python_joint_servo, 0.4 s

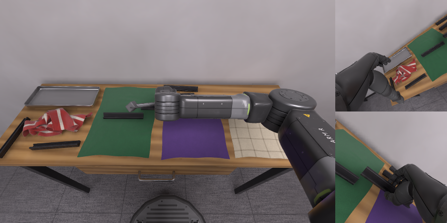R joints 74 17 -89 108 23 -88 86, 484 25 903, 21 0 -98, 98 7 21, 19, tips 15 28 124, 21 63 125, 4 62 125, -13 61 121, -28 60 109. L joints -12 84 65 121 94 -104 26, 303 429 1180, 0 0 -100, -100 0 0, 96, tips 15 12 123, 21 -106 124, 4 -106 125, -13 -107 122, -28 -104 102. Torso joints 293. Base. Head 0 50. Camera 87 3 1377, 61 0 -79, 0 -100 0
right.servo_j([1.291, 0.304, -1.554, 1.886, 0.400, -1.541, 1.508])
right.gripper.move(0.019)
right.move_thumb(0.015, 0.028, 0.124)
right.move_index(0.021, 0.063, 0.125)
right.move_middle(0.004, 0.062, 0.125)
right.move_ring(-0.013, 0.061, 0.121)
right.move_little(-0.028, 0.060, 0.109)
left.servo_j([-0.211, 1.462, 1.142, 2.108, 1.635, -1.816, 0.450])
left.gripper.move(0.096)
left.move_thumb(0.015, 0.012, 0.123)
left.move_index(0.021, -0.106, 0.124)
left.move_middle(0.004, -0.106, 0.125)
left.move_ring(-0.013, -0.107, 0.122)
left.move_little(-0.028, -0.104, 0.102)
torso.move(0.293)
base.move(0.000, 0.000, 0.000)
head.move(0.000, 0.872)

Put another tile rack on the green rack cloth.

right.servo_j([1.273, 0.087, -1.580, 1.751, 0.350, -1.595, 1.545])
right.gripper.move(0.004)
right.move_thumb(0.015, 0.044, 0.120)
right.move_index(0.020, 0.054, 0.123)
right.move_middle(0.004, 0.058, 0.123)
right.move_ring(-0.013, 0.060, 0.121)
right.move_little(-0.027, 0.060, 0.109)
left.servo_j([-0.212, 1.461, 1.141, 2.111, 1.635, -1.815, 0.452])
torso.move(0.294)
